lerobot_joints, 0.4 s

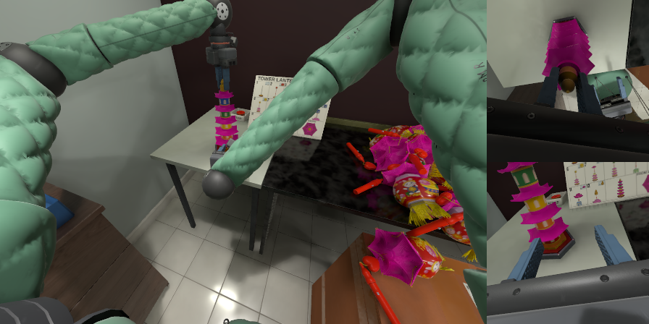R joints 120 0 -125 130 -148 103 140, 633 120 129, 99 -1 -14, -1 -100 0, 74. L joints 109 41 -88 94 105 -102 -160, 795 190 303, 0 0 -100, -58 -82 0, 25. Torso joints 466. Camera 147 16 475, 76 11 -64, 15 -99 0
{"right_j1.pos": 120.4, "right_j2.pos": 0.5, "right_j3.pos": -125.1, "right_j4.pos": 129.7, "right_j5.pos": -148.5, "right_j6.pos": 103.4, "right_j7.pos": 140.0, "right_grip.pos": 67, "left_j1.pos": 109.1, "left_j2.pos": 40.7, "left_j3.pos": -88.3, "left_j4.pos": 94.4, "left_j5.pos": 105.4, "left_j6.pos": -102.4, "left_j7.pos": -159.7, "left_grip.pos": 23, "t1.pos": 466.1}

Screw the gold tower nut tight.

{"right_j1.pos": 120.4, "right_j2.pos": 0.4, "right_j3.pos": -125.1, "right_j4.pos": 129.6, "right_j5.pos": -148.5, "right_j6.pos": 103.4, "right_j7.pos": 140.0, "right_grip.pos": 67, "left_j1.pos": 109.0, "left_j2.pos": 40.7, "left_j3.pos": -88.3, "left_j4.pos": 94.3, "left_j5.pos": 105.4, "left_j6.pos": -102.4, "left_j7.pos": -160.3, "left_grip.pos": 58, "t1.pos": 466.0}
